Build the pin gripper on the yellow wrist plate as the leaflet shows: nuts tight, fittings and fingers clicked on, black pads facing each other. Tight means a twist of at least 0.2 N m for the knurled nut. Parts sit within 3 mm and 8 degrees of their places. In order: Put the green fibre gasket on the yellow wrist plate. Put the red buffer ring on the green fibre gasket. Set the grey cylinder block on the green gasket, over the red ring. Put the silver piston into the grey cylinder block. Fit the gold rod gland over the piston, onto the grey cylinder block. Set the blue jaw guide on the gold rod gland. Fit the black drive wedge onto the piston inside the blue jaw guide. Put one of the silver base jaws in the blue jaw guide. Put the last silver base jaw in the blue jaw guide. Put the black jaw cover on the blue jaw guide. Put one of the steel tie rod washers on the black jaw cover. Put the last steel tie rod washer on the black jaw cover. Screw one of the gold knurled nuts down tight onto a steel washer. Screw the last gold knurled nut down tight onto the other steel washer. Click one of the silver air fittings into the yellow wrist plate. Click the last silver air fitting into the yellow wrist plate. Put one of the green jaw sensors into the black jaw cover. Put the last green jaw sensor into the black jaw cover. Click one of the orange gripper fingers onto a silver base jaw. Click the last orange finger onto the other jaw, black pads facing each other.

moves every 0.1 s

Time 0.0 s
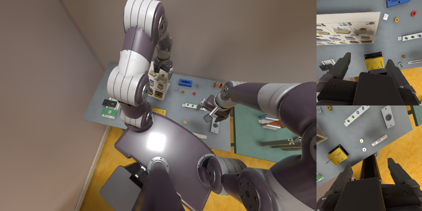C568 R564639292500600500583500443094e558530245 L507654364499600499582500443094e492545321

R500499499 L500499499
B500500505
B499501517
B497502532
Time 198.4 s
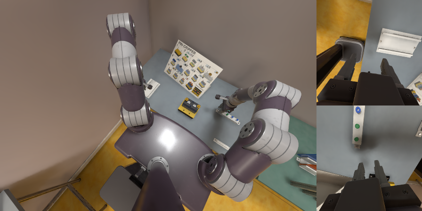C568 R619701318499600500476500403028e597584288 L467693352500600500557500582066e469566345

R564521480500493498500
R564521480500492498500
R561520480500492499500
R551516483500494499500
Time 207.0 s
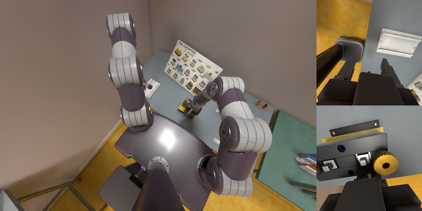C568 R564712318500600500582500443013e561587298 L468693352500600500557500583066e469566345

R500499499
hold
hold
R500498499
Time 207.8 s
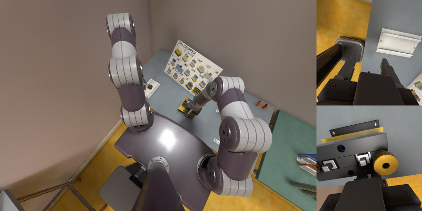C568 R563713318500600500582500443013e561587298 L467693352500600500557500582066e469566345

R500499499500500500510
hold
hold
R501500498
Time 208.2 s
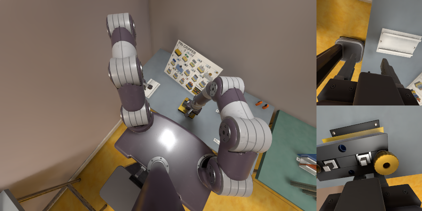C568 R563712318500600500582500443023e561587298 L468693352500600500557500583066e469566345

R501498498
R500484498
R500468498
R501459498
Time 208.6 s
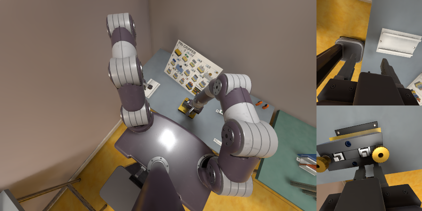C568 R564703318500600500582500443023e561581296 L467693352500600500557500582066e469566345

R504457497500500500505
R515465496
R528476496
R545488496
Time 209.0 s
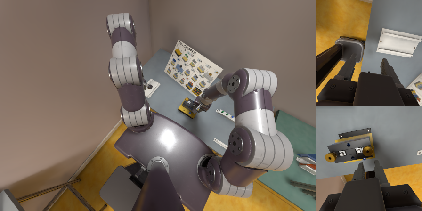C568 R573690317500600501583500444028e566568290 L468693352500600500557500582066e469566345

R559498495
R565509494
R565518493
R565522493
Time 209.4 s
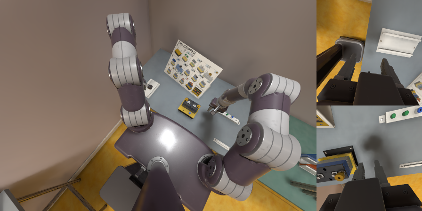C568 R600695315499600500583501443028e584573288 L467693352500600500557500582066e469566345

R565522494
R565522494
R565523493
R566523493
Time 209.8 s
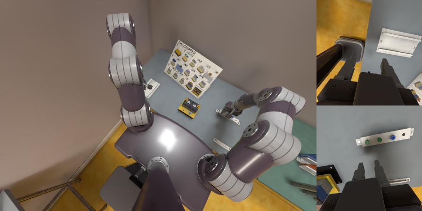C568 R629705313499600500582501443028e602586285 L467693352500600500557500582066e469566345

R563521494
R551517494
R536513495
R519506497
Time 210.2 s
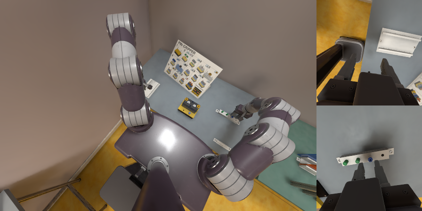C568 R648713311499600500582501443028e612601281 L467693352500600500557500582066e468566345

hold
R500500499
hold
R500501500
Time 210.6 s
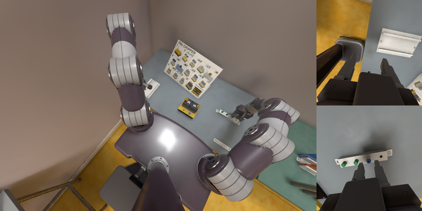C568 R649713311500600500582500443028e614603281 L467693352500600500557500583066e468566345

R500511500
R500521501
R500518500
R500510500
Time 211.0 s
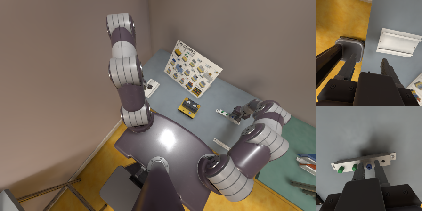C568 R649720311500600500582500443028e613609281 L467693352500600500557500582066e468566345

hold
hold
hold
R500500499500500500472
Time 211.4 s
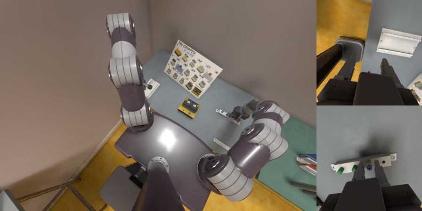C568 R649720312500600500582500443027e614610281 L467693352500600500557500582066e468566345

R500500499
hold
hold
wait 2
R496484499
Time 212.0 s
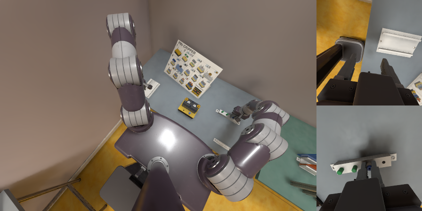C568 R649721312500600500582500443013e613611281 L467693352500600500557500582066e468566345

R490469500
R475467502
R459472504
R446473506
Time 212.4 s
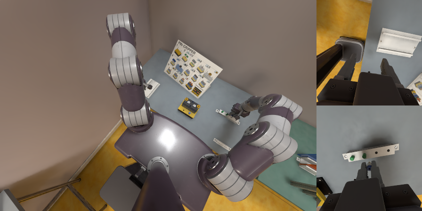C568 R639708313501600500582499443013e608594283 L467693352500600500557500583066e468566345

R438473507
R435473507
R434474507
R435474507
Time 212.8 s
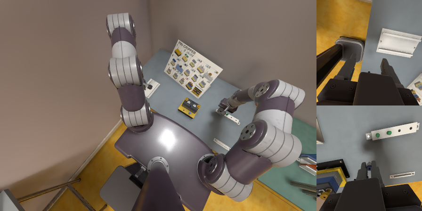C568 R611697317502600500582499443013e592578287 L467693352500600500557500583066e469566345

R435474507
R435475506
R434479507
R433490507
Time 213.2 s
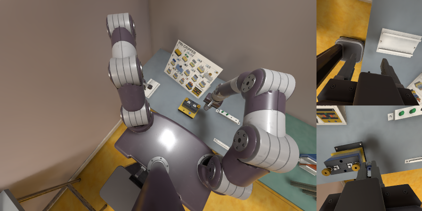C568 R583686321502600500582499443013e572567288 L467693352500600500557500583066e469566345

R433502508
R441514506
R453523505
R470529503
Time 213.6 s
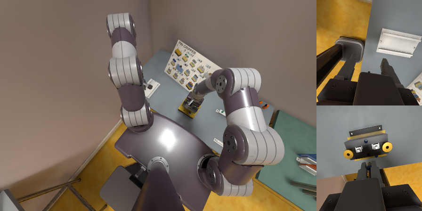C568 R558691325501600499582498443013e556571293 L468693352500600500557500582066e469566345

R485532501
R494533500
R498531499
R500519499
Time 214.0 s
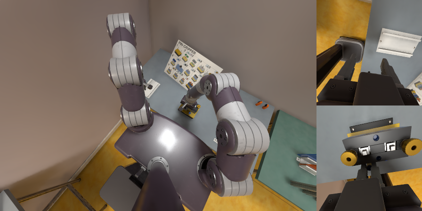C568 R553706325500600499582499443013e553583298 L468693352500600500557500582066e469566345

hold
hold
hold
hold
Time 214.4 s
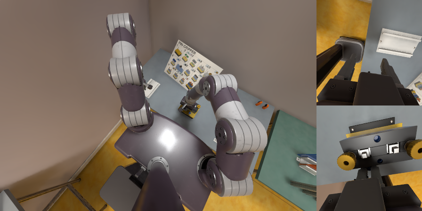C568 R553707325500600500582500443013e554585298 L468693352500600500557500583066e469566345

hold
R500502499
R500504499
R500506499
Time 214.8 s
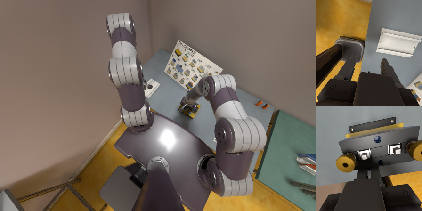C568 R553709325500600500582500443013e553586298 L468693352500600500557500582066e469566345

R501507499
R501507499
R500506499
R500506499
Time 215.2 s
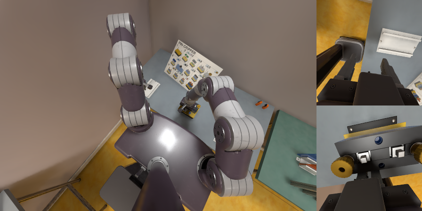C568 R554712325500600500582499443013e554588300 L468693352500600500557500583066e469566345

hold
hold
hold
R500505499
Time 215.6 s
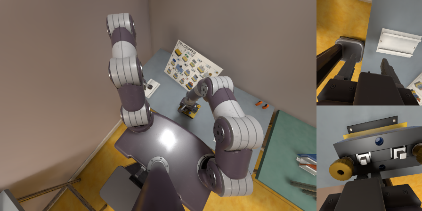C568 R553712325500600500582500443013e554589299 L468693352500600500557500582066e469566345

R500510499
R500511499
hold
R500510499
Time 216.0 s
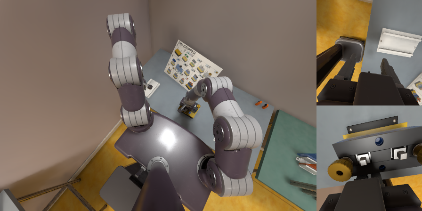C568 R554713326501600500582500443013e553590301 L468693353500600500557500582066e469566346

hold
R500509499
R500504499
R500500499
R500499499
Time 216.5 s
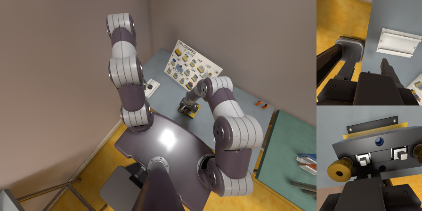C568 R553713325500600500582500443013e553589300 L467693352500600500557500582066e469566345

hold
hold
hold
R500498499
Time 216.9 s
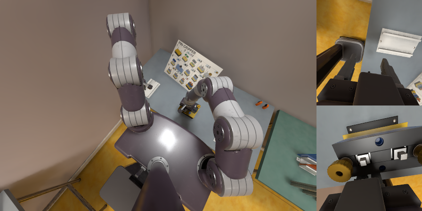C568 R553713325500600500582500443013e553590300 L468693352500600500557500582066e469566345

R500497499
hold
hold
R500498499
R500499499500500500510
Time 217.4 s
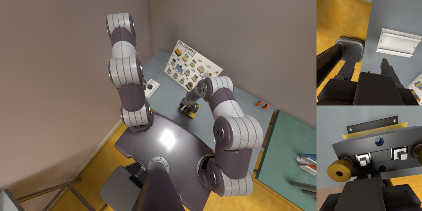C568 R553713325500600500582500443013e553589299 L467693352500600500557500582066e469566345

hold
hold
hold
R500498499
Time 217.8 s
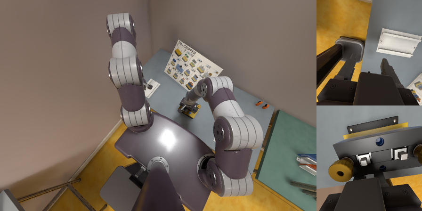C568 R553713325500600500582500443023e553589299 L468693352500600500557500582066e469566345

R500484498
R501468498
R502459497
R505457497500500500504
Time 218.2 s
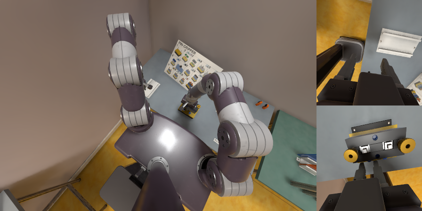C568 R554698325500600501583500443025e554579296 L468693352500600500557500582066e469566345

R517465497
R532475495
R549485494
R562494493
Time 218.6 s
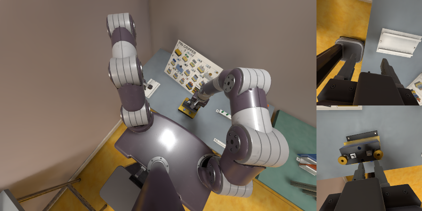C568 R571689324500600501583501444027e563569291 L468693352500600500557500583066e469566345

R568503492
R569510492
R568517492
R566524492
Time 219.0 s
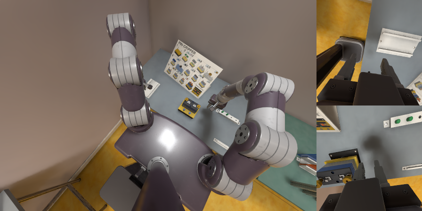C568 R600695321499600500583501444027e582574290 L467693352500600500557500582066e469566345

R565527493
R564527493
R564527492
R562527492
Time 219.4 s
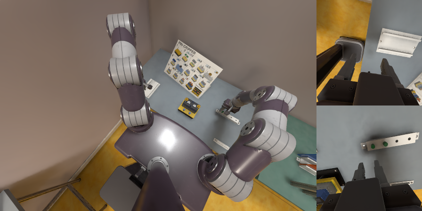C568 R628707318499600500583501444027e600590288 L467693352500600500557500582066e468566345

R551522493
R536515495
R520508496
hold
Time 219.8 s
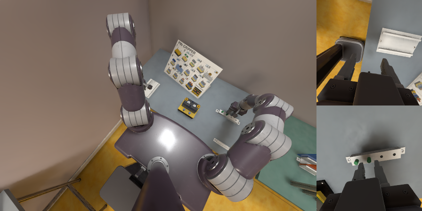C568 R640713317499600500583501444027e608601285 L467693352500600500557500582066e468566345

hold
hold
hold
hold
R501512501
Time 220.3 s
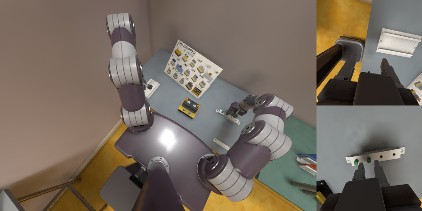C568 R641713317500600500582500443027e609601285 L467693352500600500557500582066e468566345

R501522502
R500519500
R500510499
R500504499
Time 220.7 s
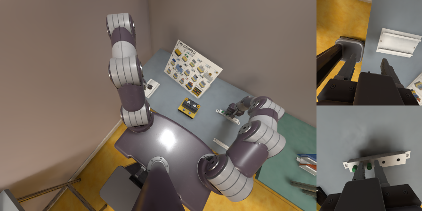C568 R641721317500600500582500443027e609609285 L467693352500600500557500582066e468566345

hold
hold
R499499499500500500473
hold
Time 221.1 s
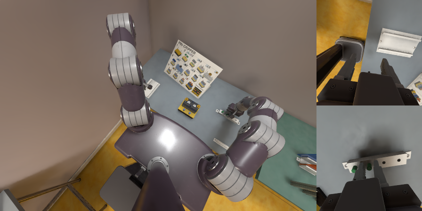C568 R641721317500600500582500443012e609610285 L467693352500600500557500582066e468566345

hold
hold
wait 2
R499483499
R496468499
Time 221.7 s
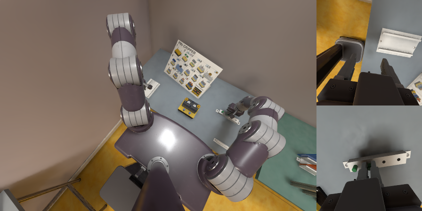C568 R641718317500600500582500443011e609607285 L467693352500600500557500582066e468566345

R483465502
R468470506
R452473511
R441475514
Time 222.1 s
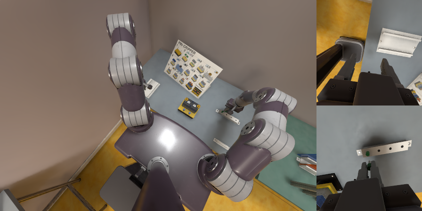C568 R628705321501600500582499443011e601591288 L467693352500600500557500583066e468566345

R436475515
R435475515
R435475514
R435477514
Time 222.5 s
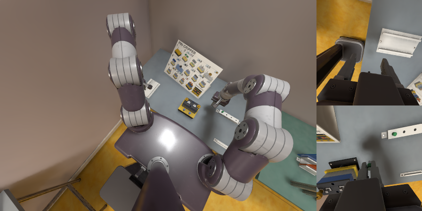C568 R600694328501600500582499443011e583578292 L467693352500600500557500583066e469566345

R435482515
R436487514
R446494512
R461500508
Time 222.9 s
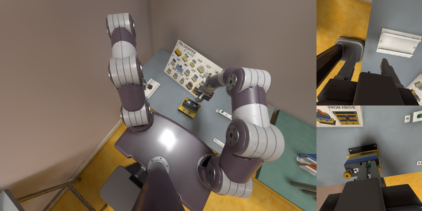C568 R574688335501600500582499443011e567573295 L468693352500600500557500583066e469566345

R479501504
hold
hold
R500499498
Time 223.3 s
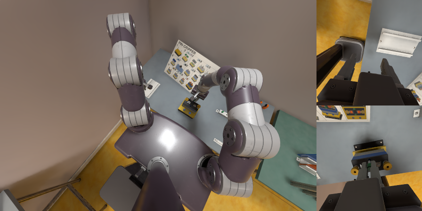C568 R569689336500600500582500443011e563574296 L468693352500600500557500582066e469566345

hold
hold
hold
hold
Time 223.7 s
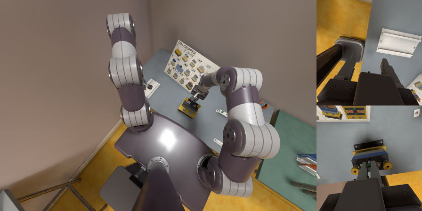C568 R568689336500600500582500443011e563574296 L468693352500600500557500583066e469566345

R501502499
R501505499
R501507498
R501508498
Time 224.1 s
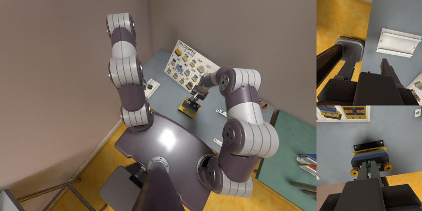C568 R569691336500600500582500443011e563576296 L467693352500600500557500582066e469566345

R500510499
R500511499
R500509499
R500507499
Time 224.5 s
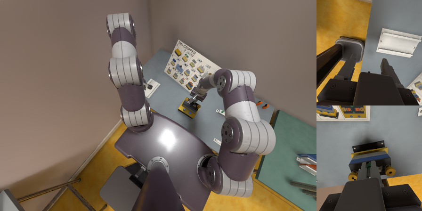C568 R569696336500600500582500443011e564579298 L468693352500600500557500582066e469566345

R500503499
hold
hold
R500499499500500500511
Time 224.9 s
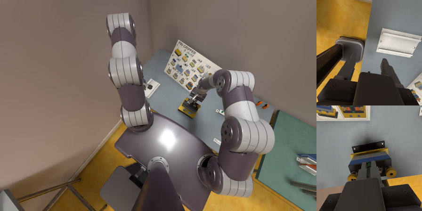C568 R569697336500600500582500443011e564580298 L467693352500600500557500582066e469566345

hold
hold
hold
R502492498
R504480498
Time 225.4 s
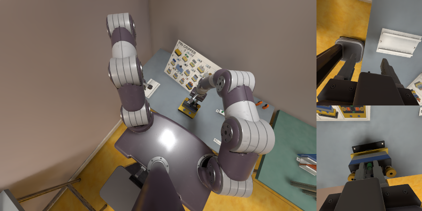C568 R569696336500600500582500443022e564579298 L468693352500600500557500582066e469566345

R510477496500500500505
R520485494
R533498492
R546511491
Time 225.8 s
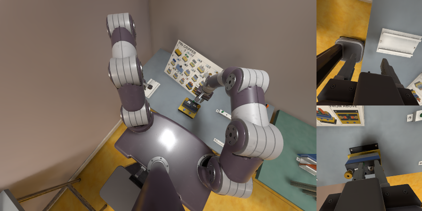C568 R578690334500600500583500444027e570574295 L468693352500600500557500583066e469566345

R555519490
R559523488
R558525487
R558525487
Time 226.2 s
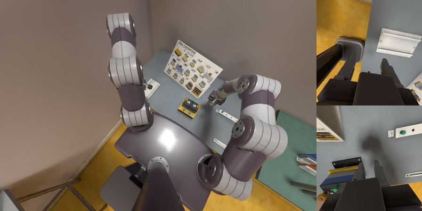C568 R602700330499600499582500443027e585584294 L467693352500600500557500582066e469566345

R558524488
R558524488
R551522490
R539517492
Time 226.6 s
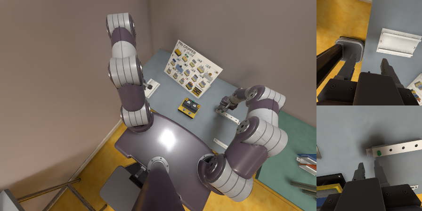C568 R626710325499600499582501443027e600598291 L467693352500600500557500582066e468566345

R524510494
R510503497
hold
hold
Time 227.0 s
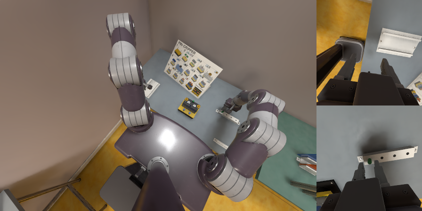C568 R633713324500600500582500443027e604602289 L467693352500600500557500582066e468566345

hold
R500500499
hold
R500500499
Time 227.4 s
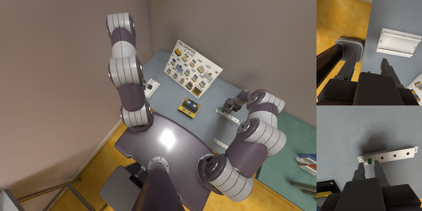C568 R633713324500600500582500443027e604602289 L467693352500600500557500582066e468566345

hold
hold
R500511498
R500521496
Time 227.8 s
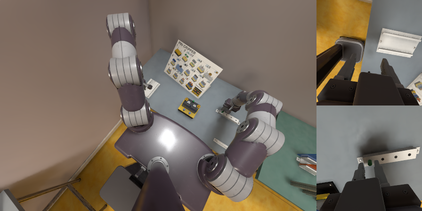C568 R633717323500600499582500443027e604604289 L467693352500600500557500582066e469566345

R500519496
R500510498
R500504499
hold
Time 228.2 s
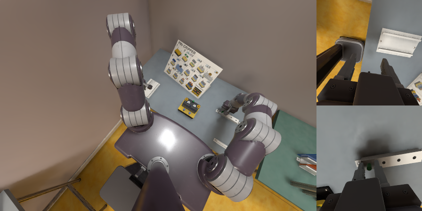C568 R633721323500600500582500443027e604609289 L467693352500600500557500582066e468566345

hold
R500499499501500500473
hold
hold
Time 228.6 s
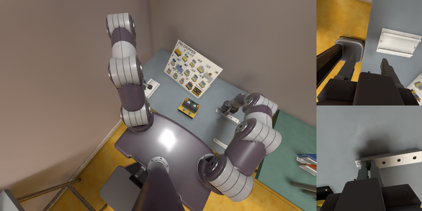C568 R633721323500600500582500443011e604609289 L467693352500600500557500582066e468566345

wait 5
R499498499
hold
hold
hold
